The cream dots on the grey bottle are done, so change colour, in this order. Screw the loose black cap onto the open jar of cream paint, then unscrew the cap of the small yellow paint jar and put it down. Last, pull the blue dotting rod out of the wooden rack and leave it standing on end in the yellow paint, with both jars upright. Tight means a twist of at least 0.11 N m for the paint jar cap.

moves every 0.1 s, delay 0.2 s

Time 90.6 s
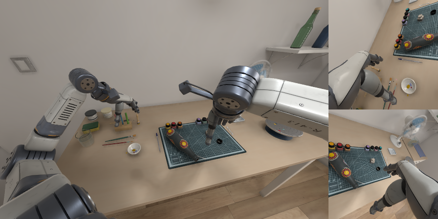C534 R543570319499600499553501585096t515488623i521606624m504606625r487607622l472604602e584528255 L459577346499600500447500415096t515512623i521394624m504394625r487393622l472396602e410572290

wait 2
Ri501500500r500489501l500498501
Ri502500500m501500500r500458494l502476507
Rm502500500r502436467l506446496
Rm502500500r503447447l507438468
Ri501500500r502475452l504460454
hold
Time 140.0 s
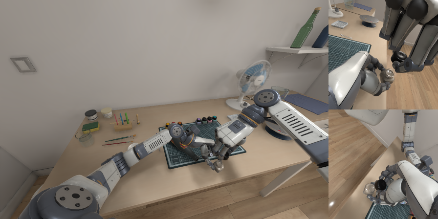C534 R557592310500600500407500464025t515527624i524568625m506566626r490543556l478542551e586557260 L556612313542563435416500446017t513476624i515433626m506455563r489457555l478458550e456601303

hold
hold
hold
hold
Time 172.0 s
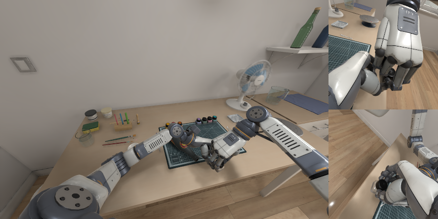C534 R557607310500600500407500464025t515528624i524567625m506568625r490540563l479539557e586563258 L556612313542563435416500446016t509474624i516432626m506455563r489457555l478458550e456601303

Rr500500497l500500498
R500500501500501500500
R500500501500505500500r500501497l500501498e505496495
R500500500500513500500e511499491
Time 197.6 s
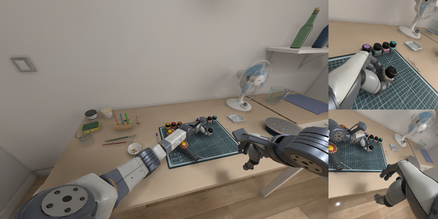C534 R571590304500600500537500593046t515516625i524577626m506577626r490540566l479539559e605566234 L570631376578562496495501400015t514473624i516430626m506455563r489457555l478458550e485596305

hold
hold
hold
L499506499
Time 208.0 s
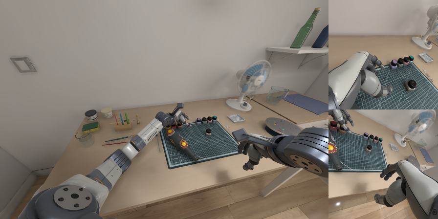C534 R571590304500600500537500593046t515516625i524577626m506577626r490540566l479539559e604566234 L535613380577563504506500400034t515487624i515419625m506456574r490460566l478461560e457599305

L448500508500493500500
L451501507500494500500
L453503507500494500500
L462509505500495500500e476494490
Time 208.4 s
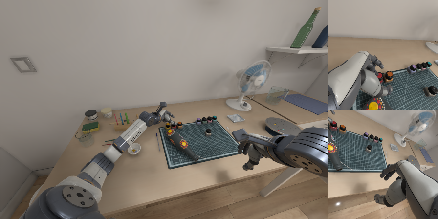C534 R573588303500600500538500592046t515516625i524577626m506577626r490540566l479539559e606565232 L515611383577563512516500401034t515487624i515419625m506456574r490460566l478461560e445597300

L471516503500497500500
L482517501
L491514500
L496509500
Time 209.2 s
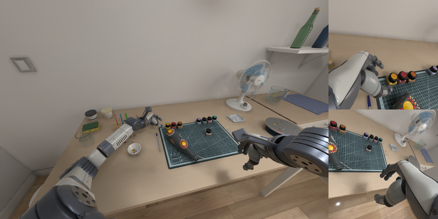C534 R571590304500600500537500593046t515516625i524577626m506577626r490540566l479539559e604566234 L495621385576563517522500403034t515487624i515419625m506456574r490460566l478461560e431597294

hold
hold
hold
hold
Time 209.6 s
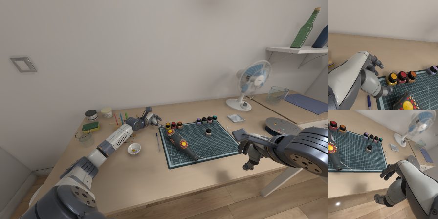C534 R571590304500600500537500593046t515516625i524577626m506577626r490540566l479539559e604566234 L495621385576563517522500403034t515487624i515419625m506456574r490460566l478461560e431597294

hold
hold
hold
hold
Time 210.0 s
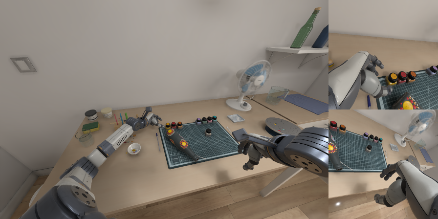C534 R571590304500600500537500593046t515516625i524577626m506577626r490540566l479539559e604566234 L495621385576563517522500403034t515487624i515419625m506456574r490460566l478461560e431597294

hold
hold
hold
hold
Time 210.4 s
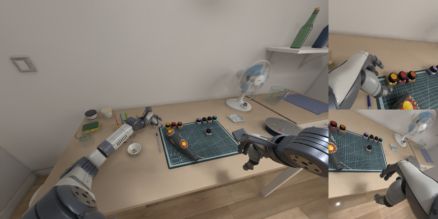C534 R571590304500600500537500593046t515516625i524577626m506577626r490540566l479539559e604566234 L495621385576563517522500403034t515487624i515419625m506456574r490460566l478461560e431597294

hold
hold
hold
hold
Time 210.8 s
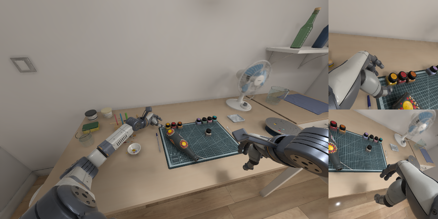C534 R571590304500600500537500593046t515516625i524577626m506577626r490540566l479539559e604566234 L495621385576563517522500403034t515487624i515419625m506456574r490460566l478461560e431597294

hold
hold
hold
hold
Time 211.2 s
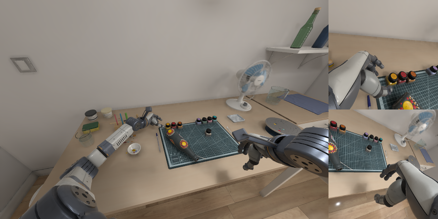C534 R571590304500600500537500593046t515516625i524577626m506577626r490540566l479539559e604566234 L495621385576563517522500403034t515487624i515419625m506456574r490460566l478461560e431597294

hold
hold
hold
hold
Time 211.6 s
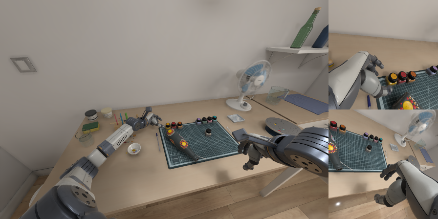C534 R571590304500600500537500593046t515516625i524577626m506577626r490540566l479539559e604566234 L495621385576563517522500403034t515487624i515419625m506456574r490460566l478461560e431597294

hold
hold
hold
hold
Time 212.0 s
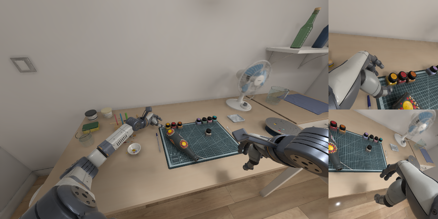C534 R571590304500600500537500593046t515516625i524577626m506577626r490540566l479539559e604566234 L495621385576563517522500403034t515487624i515419625m506456574r490460566l478461560e431597294

hold
hold
hold
hold
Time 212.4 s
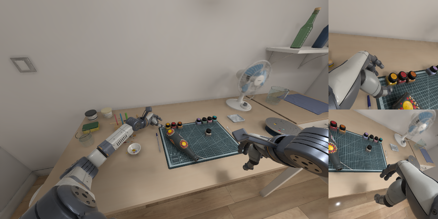C534 R571590304500600500537500593046t515516625i524577626m506577626r490540566l479539559e604566234 L495621385576563517522500403034t515487624i515419625m506456574r490460566l478461560e431597294

hold
hold
hold
hold
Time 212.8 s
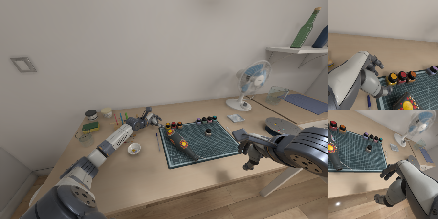C534 R571590304500600500537500593046t515516625i524577626m506577626r490540566l479539559e604566234 L495621385576563517522500403034t515487624i515419625m506456574r490460566l478461560e431597294

hold
hold
hold
hold
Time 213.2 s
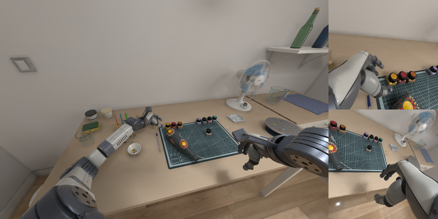C534 R571590304500600500537500593046t515516625i524577626m506577626r490540566l479539559e604566234 L495621385576563517522500403034t515487624i515419625m506456574r490460566l478461560e431597294

hold
hold
hold
hold
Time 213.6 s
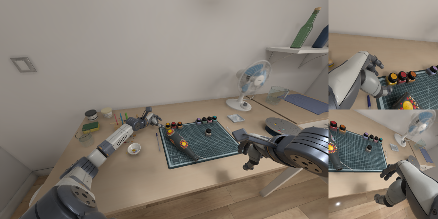C534 R571590304500600500537500593046t515516625i524577626m506577626r490540566l479539559e604566234 L495621385576563517522500403034t515487624i515419625m506456574r490460566l478461560e431597294

hold
hold
hold
L502504501t500498500i500502500
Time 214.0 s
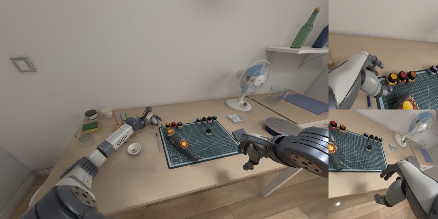C534 R571590304500600500537500593046t515516625i524577626m506577626r490540566l479539559e604566234 L495621385576563517522500403034t515487624i515419625m506456574r490460566l478461560e431597294

L505508502t501492499i501508499m500500499r500500499l501500499
L508514503t501496500i501505500m499500500
L509519505t500501500i500499500r500501500l501500500
L510519505m500500501r500500501l500500501
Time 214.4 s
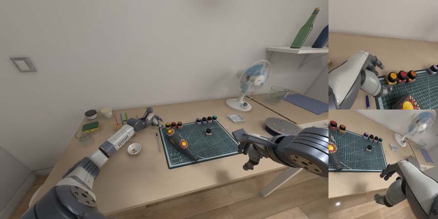C534 R571590304500600500537500593046t515516625i524577626m506577626r490540566l479539559e604566234 L497623386576563517522500403028t515483624i515424625m506456574r490460566l479461559e432597295

L510517504
L509513503t500501500
L508510503500499500500
L506507502
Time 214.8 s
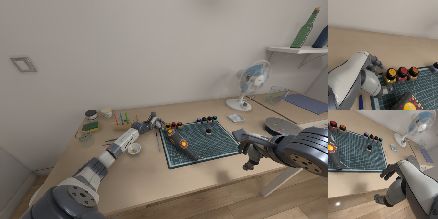C534 R571590304500600500537500593046t515516625i524577626m506577626r490540566l479539559e604566234 L502632388576563517522500402032t515485624i515421625m506456574r490460566l479461560e439601296

L504505501
hold
hold
hold
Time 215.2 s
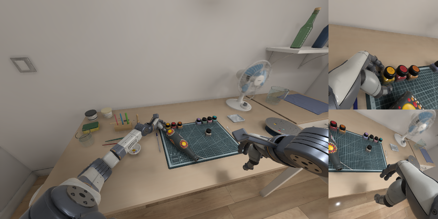C534 R571590304500600500537500593046t515516625i524577626m506577626r490540566l479539559e604566234 L503634388576563517523500403032t515485624i515421625m506456574r490460566l479461560e441602296

hold
hold
hold
hold
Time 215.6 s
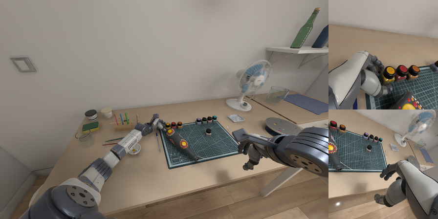C534 R571590304500600500537500593046t515516625i524577626m506577626r490540566l479539559e604566234 L503634388576563518523500403032t515485624i515421625m506456574r490460566l479461560e441602296

hold
hold
hold
hold
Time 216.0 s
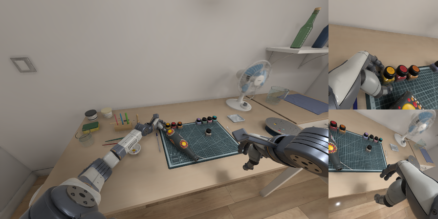C534 R571590304500600500537500593046t515516625i524577626m506577626r490540566l479539559e604566234 L503634388576563518523500403032t515485624i515421625m506456574r490460566l479461560e441602296

hold
Lt500495500i500505500
hold
Lt500495500i500505500
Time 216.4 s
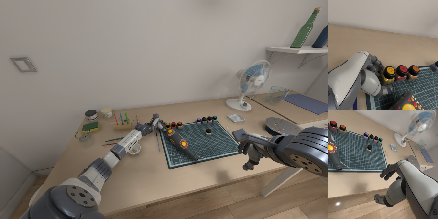C534 R571590304500600500537500593046t515516625i524577626m506577626r490540566l479539559e604566234 L503634388576563518523500403031t515485624i515421625m506456574r490460566l479461560e441602296

Lt500496500i500504500
Lt500496500i500504500
Li500504500
Lt500496500i500504500
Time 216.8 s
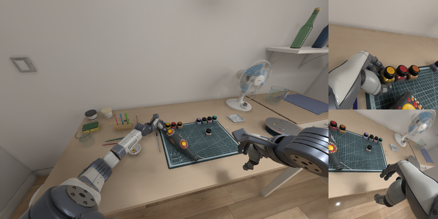C534 R571590304500600500537500593046t515516625i524577626m506577626r490540566l479539559e604566234 L503634388576563518523500403023t515479624i515427625m506456574r490460566l479461560e441602296

Lt500496500i500504500
Lt500499500i500501500
Lt501484496i502516496m500500498r500500498l500500498
Lt503470490i505530489m500500497r500500497
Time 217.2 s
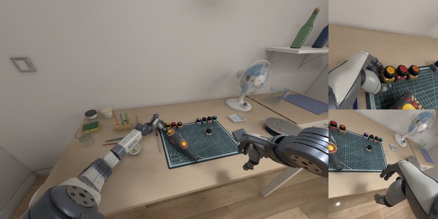C534 R571590304500600500537500593046t515516625i524577626m506577626r490540566l479539559e604566234 L503634388576563518523500403019t515477625i515430626m506456574r490460566l479461560e441602296

Lt504461484i506538483m500500497l501500497
Lm500500497r500500497l501499497
Lt505462484i502538482m500500497r500500497
Lt506462484m500500497l501500498
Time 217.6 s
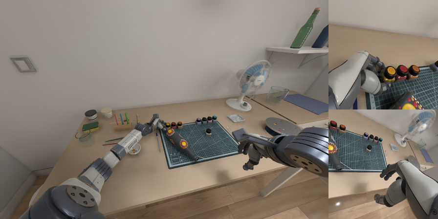C534 R571590304500600500537500593046t515516625i524577626m506577626r490540566l479539559e604566234 L503634388576563518523500403016t514475624i519432625m506456571r490460564l479461558e441602296

Lm500500497r500500497l500500498
hold
Li507537483m500500497r500499497l500500498
hold
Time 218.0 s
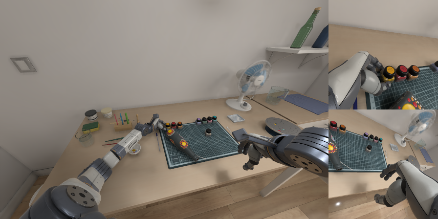C534 R571590304500600500537500593046t515516625i524577626m506577626r490540566l479539559e604566234 L503634388576563518523500403016t515475624i515432625m506456568r490460560l479460555e441602296

Li507537483m500500497r500499498l500499498
hold
L500499500
L500497500m500499498r500499498l500499499
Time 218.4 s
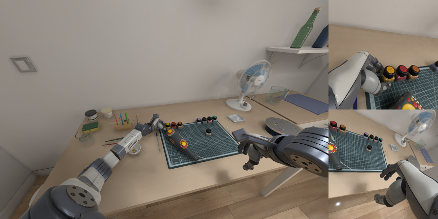C534 R571590304500600500537500593046t515516625i524577626m506577626r490540566l479539559e604566234 L503634388576563518523500403016t515475624i515432625m507456565r490459558l478460553e441602296

L498492499
L497485499
L498476499r499499499
L499468499
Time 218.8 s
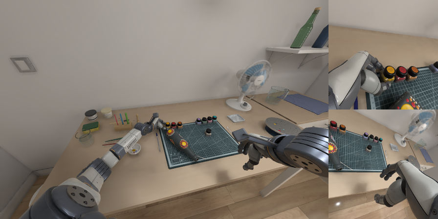C534 R573588303500600500538500592046t515516625i524577626m506577626r490540566l479539559e606565232 L506629387576563517522500402016t515475624i515432625m507455563r490458556l478458551e443600296

L501465496500502500500
L505468490500505500500
L513477481500510500500
L520488472500514500500
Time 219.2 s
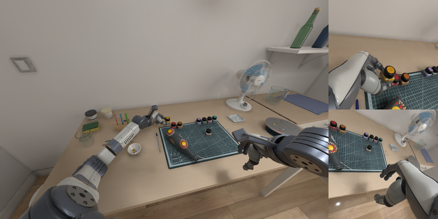C534 R571590304500600500537500593046t515516625i524577626m506577626r490540566l479539559e604566234 L503618387576563516521500402016t515475624i515432625m507455562r490457556l478458551e437599297

L526495465500517500500
L528498461500519500500
L529500460500520500500e495496500
L529501460500520500500
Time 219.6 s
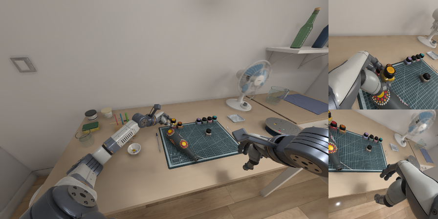C534 R573588303500600500538500592046t515516625i524577626m506577626r490540566l479539559e606565232 L516611372577563499499500400016t515475624i515432625m507455562r490457556l478458551e436594297

L529500461500520500500
L530500459499520500500
L529499460500519500500
R499500501 L529500460500520499500
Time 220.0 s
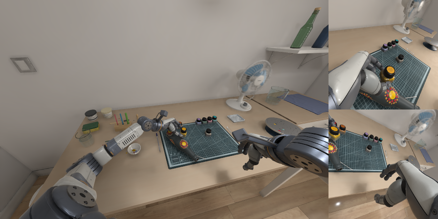C534 R571590304500600500537500593046t515516625i524577626m506577626r490540566l479539559e604566234 L526613355574563477470500405016t515475624i515432625m507455562r490457556l478458551e433596298

R496501502 L530500460500520499500
R491502504 L530500460500520500500
R484503506 L530499460500520500500
R480503509 L529500461500519500500
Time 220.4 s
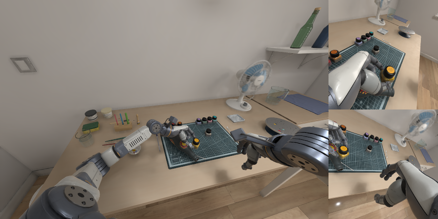C534 R572589303500600500538500592046t515516625i524577626m506577626r490540566l479539559e606565232 L541611335563563455442500418016t515475624i515432625m507455562r490457556l478458551e441596299

R477504510 L529500461499518500500
R479503509500501500500 L526500465499516500500
R484502506 L519500475500512500500
R490502504500500500500 L512500484500508500500
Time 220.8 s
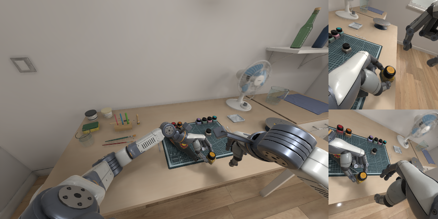C534 R561592309500600500537500593046t515516625i524577626m506577626r490540566l479539559e600567242 L551612319549563439422500437016t515475624i515432625m507455562r490457556l478458551e450600302

R495501502 L505500493500504500500
R498500501 L502499497
hold
hold
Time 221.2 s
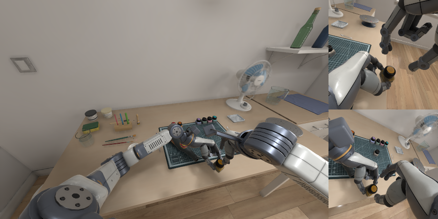C534 R557592310500600500538500593046t515516625i524577626m506577626r490540566l479539559e597568246 L556612312542563435416500446016t515475624i515432625m507455562r490457556l478458551e456601303

hold
hold
hold
hold
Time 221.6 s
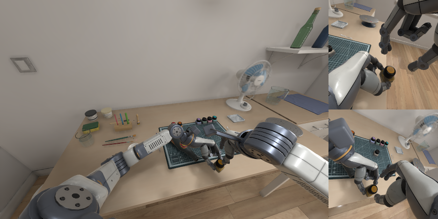C534 R557592310500600500538500593046t515516625i524577626m506577626r490540566l479539559e597568246 L556612312542563435416500446016t515475624i515432625m507455562r490457556l478458551e456601303

hold
hold
hold
hold
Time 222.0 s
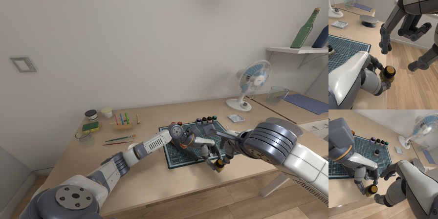C534 R557592310500600500538500593046t515516625i524577626m506577626r490540566l479539559e597568246 L556612312542563435416500446016t515475624i515432625m507455562r490457556l478458551e456601303

hold
hold
hold
Lt503462484
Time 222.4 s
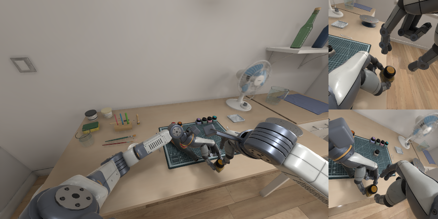C534 R557592310500600500538500593046t515516625i524577626m506577626r490540566l479539559e597568246 L556612312542563435416500446016t515475624i515432625m507455562r490457556l478458551e456601303

hold
hold
hold
hold
